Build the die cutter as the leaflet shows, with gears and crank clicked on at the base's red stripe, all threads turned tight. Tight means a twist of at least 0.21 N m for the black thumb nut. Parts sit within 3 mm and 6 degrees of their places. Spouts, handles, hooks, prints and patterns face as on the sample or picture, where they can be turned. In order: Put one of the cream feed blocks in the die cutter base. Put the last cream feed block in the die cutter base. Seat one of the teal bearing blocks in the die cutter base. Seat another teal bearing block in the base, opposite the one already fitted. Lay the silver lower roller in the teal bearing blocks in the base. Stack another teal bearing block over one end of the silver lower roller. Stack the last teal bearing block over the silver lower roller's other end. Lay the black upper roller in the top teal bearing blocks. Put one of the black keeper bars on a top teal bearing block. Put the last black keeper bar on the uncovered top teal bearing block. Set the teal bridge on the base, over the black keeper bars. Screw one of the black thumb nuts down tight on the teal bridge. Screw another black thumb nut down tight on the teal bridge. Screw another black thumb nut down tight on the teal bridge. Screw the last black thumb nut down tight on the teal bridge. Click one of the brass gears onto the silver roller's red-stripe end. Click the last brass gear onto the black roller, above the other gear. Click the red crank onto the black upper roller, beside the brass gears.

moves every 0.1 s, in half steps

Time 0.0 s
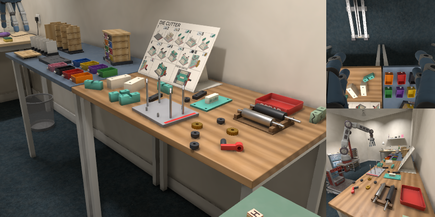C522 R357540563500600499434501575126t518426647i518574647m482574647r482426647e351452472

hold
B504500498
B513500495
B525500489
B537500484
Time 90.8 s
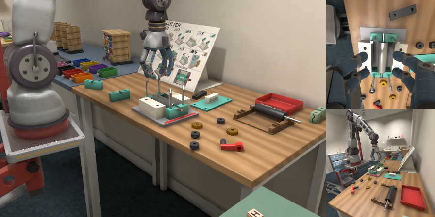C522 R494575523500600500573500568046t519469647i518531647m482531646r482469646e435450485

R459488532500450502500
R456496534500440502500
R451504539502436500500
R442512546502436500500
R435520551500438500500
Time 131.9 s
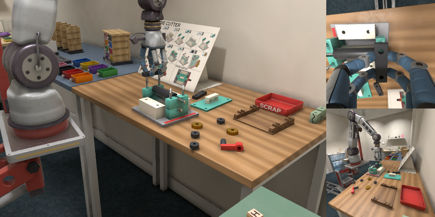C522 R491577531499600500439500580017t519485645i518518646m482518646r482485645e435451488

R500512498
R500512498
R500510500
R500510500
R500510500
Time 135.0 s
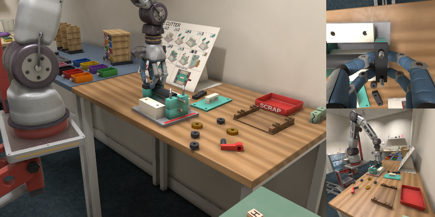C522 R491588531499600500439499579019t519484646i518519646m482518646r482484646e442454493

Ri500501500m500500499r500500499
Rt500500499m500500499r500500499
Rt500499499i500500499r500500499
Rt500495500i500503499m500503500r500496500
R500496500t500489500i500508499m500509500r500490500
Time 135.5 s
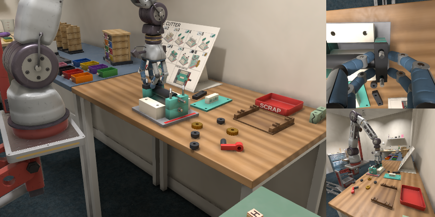C522 R491588531499600500439499579024t519481645i518521646m482521646r482481646e442454493

R500482500t500487501i500511500m500513500r500484501
R502468502t500488501i500512501m500513501r500484501
R509450507t500489501i500512501m500512501r500487501
R522440516500498500500t500491500i500510500m500509500r500491500
R544456529500492500500
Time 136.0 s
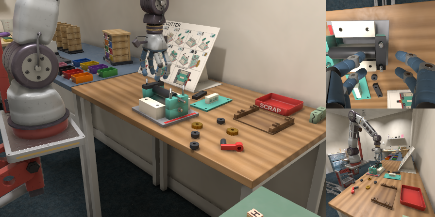C522 R494577533499600500439499579059t519463647i518537647m482538647r482462647e437452490

R564486543500484500500
R577514553498482500500i500501500
R578528555500484500500
R578536555500486500500
R579534553500486498500
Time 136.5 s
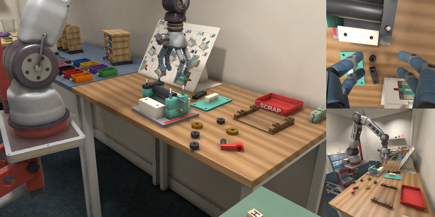C522 R513580546498600499428499569065t519460646i518541647m482541646r482459646e453461501

R579536553500484498500
R577536553500484498500
R566542545500488498500
R553546537500490498500
R531542521
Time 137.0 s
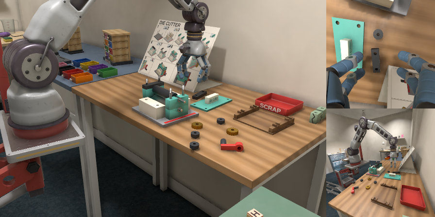C522 R532591559499600499420500559065t519460646i518541647m482541646r482459646e468476512

R513534508
R502518502
hold
hold
hold
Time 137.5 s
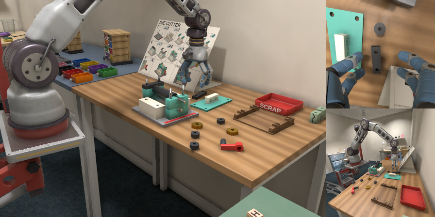C522 R533596560499600499419500559065t519460646i518541647m482541646r482459646e471479514

R503510496t500502500i500498500m500498500r500502500
R507522495t500505500i500495500m500495500r500505500
R509536493500498500500t500508500i500492500m500491500r500509500
R511544492t500510500i500489500m500489500r500511500
R509544493i500492500m500492500r500507500
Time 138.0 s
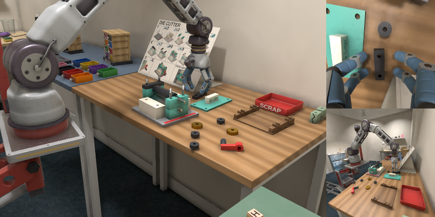C522 R536604558499600499419500558046t519469646i518532647m482531647r482469647e474483515

R505538497t500509498i500486497m500487497r500513497
R500528500t499500500i500499500m500499500r500501500
R498520500t500502501i500498501m500499501r500502501
R500510502t500507499i500490498m500490498r500510498
Rt500520494i500472490m500472490r500528490
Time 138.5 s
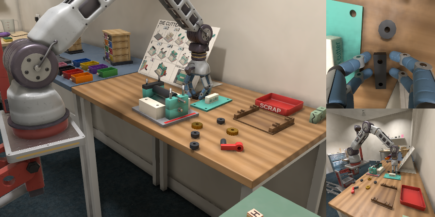C522 R536610558499600499419500558026t519478646i518520645m482521645r482479645e476486516

R500500500t500501500i500498500m500498500r500502500
Rt500493502i500509503m500508503r500492503
Rt500492502i500512503m500510503r500490503
Rt500499501i500502501m500502501r500498501
Rt500504500i500496500m500496500r500505500
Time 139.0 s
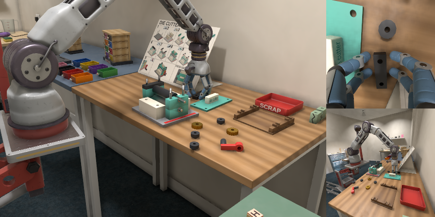C522 R536609558500600499419500558033t519475647i518524647m482524647r482475647e476486516

Rt500505500r500506500
Rt500505500i500495500m500495500r500506500
Rt500505500i500495500m500495500r500505500
Rt500505500i500495500m500495500r500506500
Rt500501500i500499500m500499500r500502500
Rt500513495i500481492m500481492r500520492
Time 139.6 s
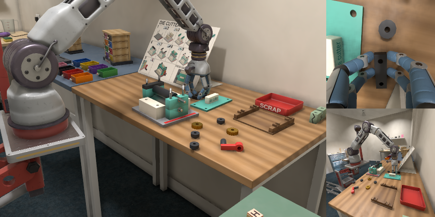C522 R536609558500600499419500558021t519481647i518519647m482519647r482482647e476486516

Rt500526487i500464480m500464480r500537479
Rt500534479i500454467m500453467r500546466
R500498500t500533480i500455469m500455469r500545468
R500486500i500455469m500455469
R498470498t500531482r500544470
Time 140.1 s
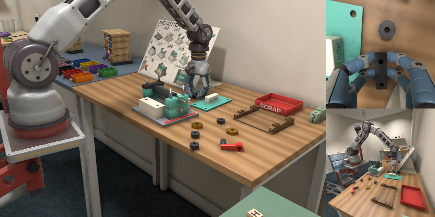C522 R536609558499600499419500558017t519484645i518517646m482517646r482484646e476486516

R497452493
R492444485
R488444474500502500500
R484448463500504500500
R474452445500510500500
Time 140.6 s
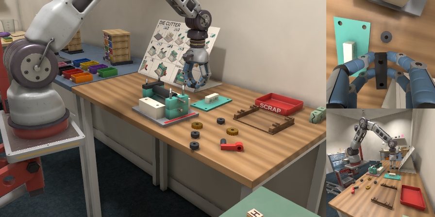C522 R533595553500600499420500559017t519484645i518517646m482517646r482484646e470476510

R465452428500514500500
R460454419500516502500
R461454417500516502500
R461456415500514500500
R459456415498514500500
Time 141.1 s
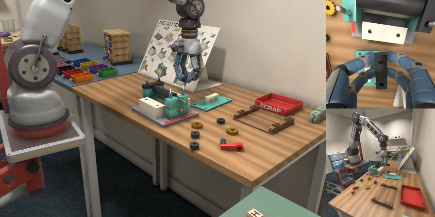C522 R523582532500600500429500570017t519484645i518517646m482517646r482484646e457461495

R459456415498514502500
R459456415500514502500
R459456415500514500500
R460460419498514500500
R465484428498512502500
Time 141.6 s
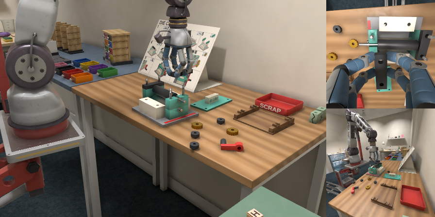C522 R512570509500600500438500579017t519484645i518517646m482517646r482484646e441451481

R473514443498510502500
R485530467
R494530487
R500520498500500500500
hold
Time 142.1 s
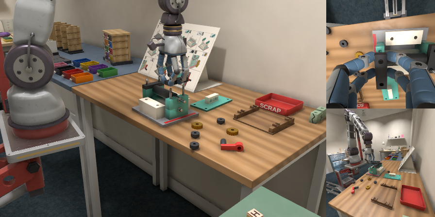C522 R508576500499600499442500581017t519484645i518517646m482517646r482484646e440451478

hold
R500502500
R502506500500498500500
R502508500500496502500
R502510500
R500510500
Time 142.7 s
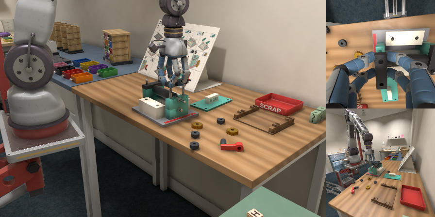C522 R508577501499600499441500580017t519484645i518517646m482517646r482484646e442451479

R500510500
R500510500
R500510500
R500510500
R500512500
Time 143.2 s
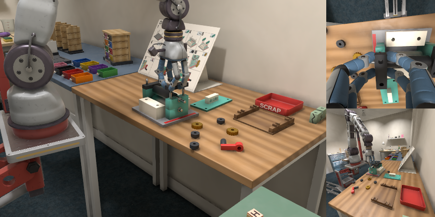C522 R508580501499600499441500580017t519484645i518517646m482517646r482484646e444452480

R500512500
R500510500
R500510500
R500510500
R500510500
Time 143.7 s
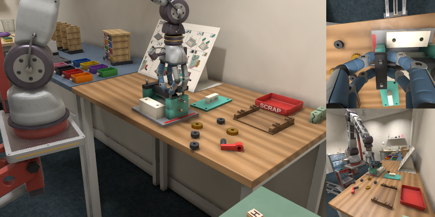C522 R508583501499600499441500580017t519484645i518517646m482517646r482484646e446453480

R500510500
R500512500
R500512500i500454468m500454468
R500510500
R500510500m500455469r500544471
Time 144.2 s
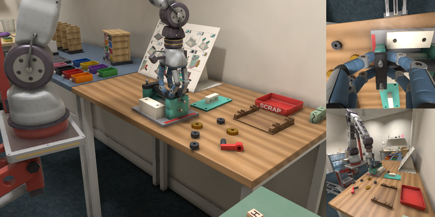C522 R508586501499600499441500580017t519484645i518517646m482517645r482484646e447454481

R500500500
hold
hold
hold
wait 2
Rt500530483i500456470m500457472r500543472
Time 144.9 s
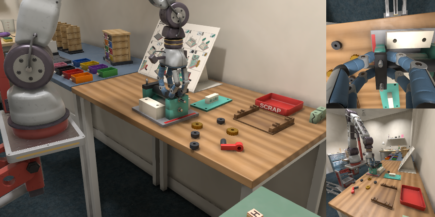C522 R508586501499600499441500580017t519484646i518517646m482517645r482484646e447454481

Rt500515493i500476489m500477490r500523490
R500498500t500499500i500499500m500499500r500501500
Ri500501500m500501500r500500501
Rr500500499
Rt500500499r500500499
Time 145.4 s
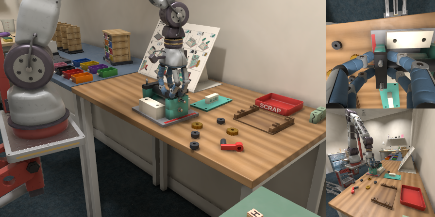C522 R508585501499600499441500580022t519481646i518519646m482519646r482482647e447454481

R500498500i500500499m500500499r500500499
Rt500498500i500502500m500502500r500498500
Rt500498500m500502500
Ri500502500
Ri500502500r500498500
Rt500498500i500503500m500502500r500497500
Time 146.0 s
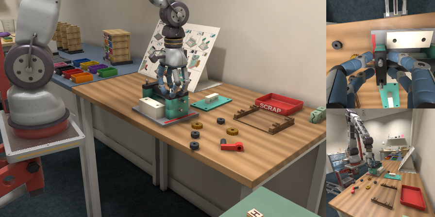C522 R508585501499600499441500580027t519479646i518521646m482521646r482479646e447453481

R500496500t500495501i500505501m500505501r500494501
R500490500r500495500
R502480500i500503500
R503470505
R519460521500498500500
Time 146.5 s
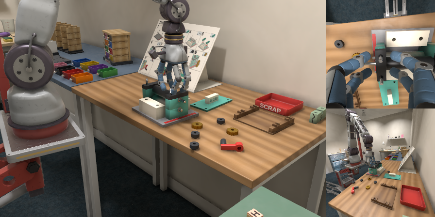C522 R509581501499600499441500580036t519474647i518526647m482526647r482474646e444452480

R536458538500496500500
R554478555500494500500
R568500569500494500500
R573512576500494500500
R573512574500494498500
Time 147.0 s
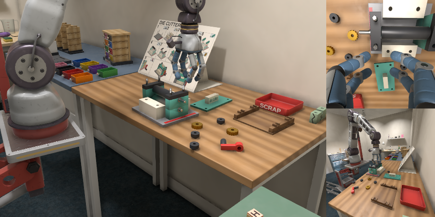C522 R524577516499600499437500578036t519474647i518526646m482526647r482474646e454458487

R571512574502494498500
R571514574502494498500
R572514572500492498500
R568520567500492500500
R554534555
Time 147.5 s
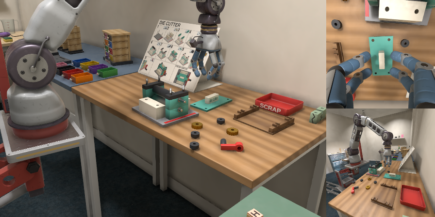C522 R543581536499600499432500573036t519474647i518526646m482526647r482474646e470471499

R536548538502498498500
R519548521
R507538507
R502520500
R500506500
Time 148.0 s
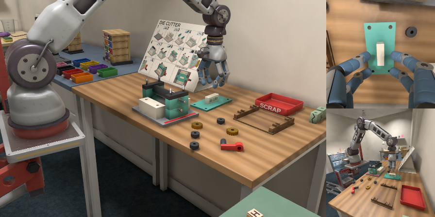C522 R548591541499600500431500573036t519474647i518526646m482526647r482474646e477479504

hold
hold
R500512500t500502500i500499500m500498500r500501500
R502526502i500497500m500497500r500502500
R502542502t500509498i500487497m500486496r500513497
R500550502t500501500i500498500m500499500r500502500
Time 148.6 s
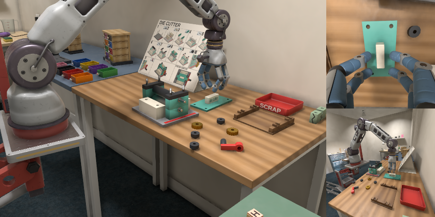C522 R548596542500600500431500573029t519477646i518523646m482521646r482477646e478481505

R500550500
R500544500
R502532500
R500522500
R500510500
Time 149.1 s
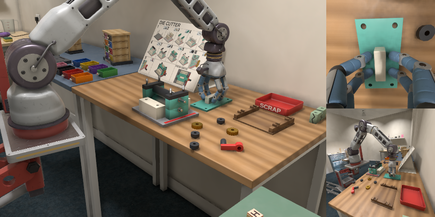C522 R548607542500600500431500573030t519477646i518523646m482523647r482477646e482486507

hold
hold
Rt500503500i500497500m500496500r500503500
Rt500505500i500496500m500495500r500504500
Ri500496500m500495500r500504500
Rt500505500i500496500m500495500r500504500
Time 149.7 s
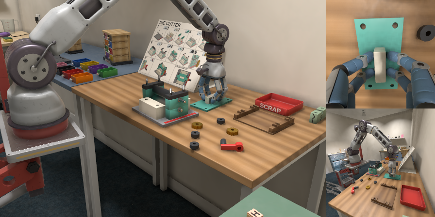C522 R548607542500600500431500573022t519481646i518520646m482519647r482480646e482486507

Rt500505500i500496500m500495500r500504500
Rt500502500i500496500m500495500r500504500
Rt500499500i500496500m500499500r500504500
Rt500501500i500499500m500498499r500501500
Rt500515494i500482492m500480491r500518492
Rt500527486i500465480m500463478r500535480
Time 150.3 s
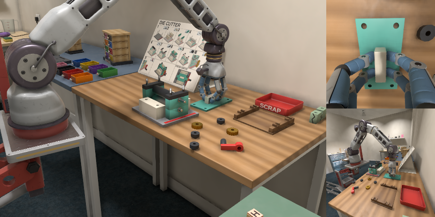C522 R548607542500600500431500573015t519485646i518516646m482515646r482484646e482486507

Rt500534479i500455468m500454467r500545468
hold
R500490500r500543470
R500476500
R498458500t499531481
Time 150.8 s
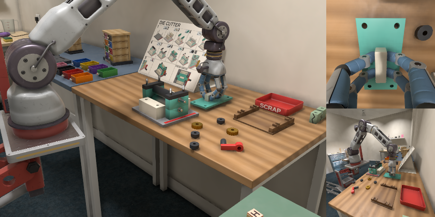C522 R548604542500600500431500573013t519486645i518515646m482514646r482485645e481485506

R496444499
R492434497
R487434492
R480438489
R474440486
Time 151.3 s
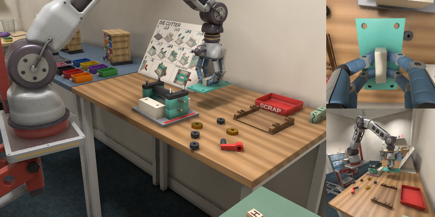C522 R545587540500600500431500573013t518486645i518515646m482514646r482485645e474476503

R472446485500508500500
R470458485500522500500
R470466485500538502500
R466468483500554502500
R463472480500562500500
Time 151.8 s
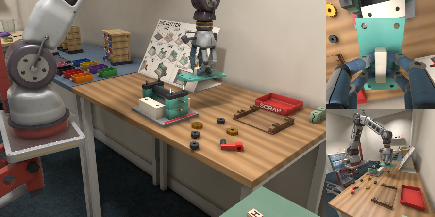C522 R536577536500600500459500591013t518486645i518515646m482514646r482485645e465467498

R459472477500566500500
R453474474500566500500
R446476471500566500500
R440478470500566500500
R438480468500566502500
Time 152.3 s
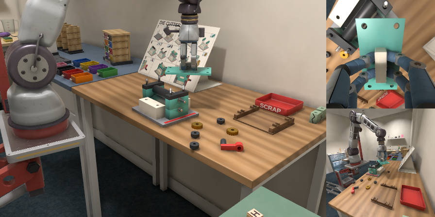C522 R522570528500600500519500598013t518486645i518515646m482514646r482485645e452458491

R436480468500566502500
R436478468500566500500
R442480471500566500500
R453486474500566500500
R461502478500556502500
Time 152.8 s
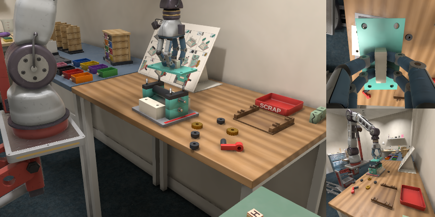C522 R507566520500600500572500569013t518486645i518515646m482514646r482485645e438451484

R463520480500536502500
R470534485500518500500
R483536491500506500500
R496528497
hold
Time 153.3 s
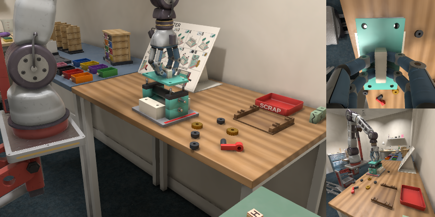C522 R502574517500600499580501560013t518486645i518515646m482514646r482485645e437450483

R500502500
hold
hold
R500500500
R500504500500498500500
R498508502500496498500
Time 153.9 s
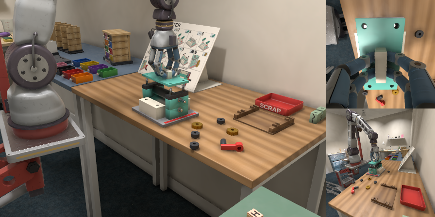C522 R502574517500600499580501560013t518486645i518515646m482514646r482485645e437451484

R498510502
R500510500
R500510498
R500510500
R500510500
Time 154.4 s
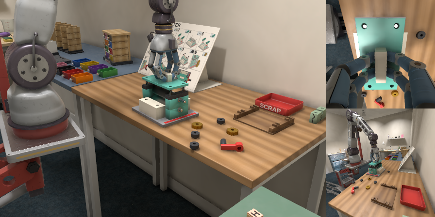C522 R502577517500600500579500561013t518486645i518515646m482514646r482485645e439451484

R500510500
R500508500
R500510500
R500510500
R500510500
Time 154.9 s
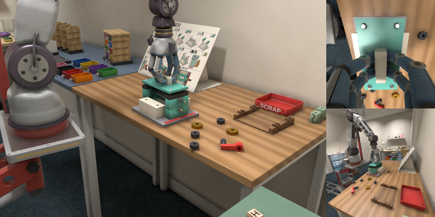C522 R502580517500600500579500561013t518486645i518515646m482514646r482485645e440452485

R500510500
R500510500
R500508500
R500506500
R500504500
R500500500
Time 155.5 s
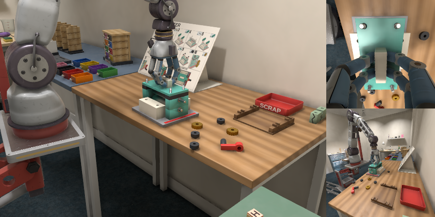C522 R502582517500600500579500561013t519486646i518515646m482515646r482485645e442452486

hold
R500500500
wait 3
Rt500522489i499468482m499467482r499530484
R500498500t500505498i500492497m500491497r500508497
Rt500499500i500500501m500500501r500500501
Ri500501500m500501500r500500499
Rt500500499r500500499
Rt500500499i500500499m500500499r500500499
Rt500497499i500503499m500502499r500497499
R500496500t500492500i500508500m500509499r500492500
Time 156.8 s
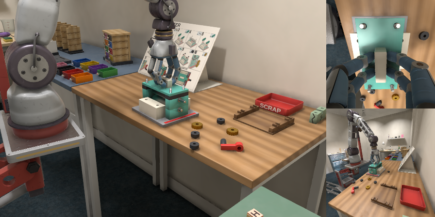C522 R502582517500600500579500561021t519482645i518519646m482518646r482481645e442452486

R500482500t500488501i500512501m500513500r500488501
R500468502t500490501
R507450509t500494501
R519440519500498500500i500503500
R536452538500490500500
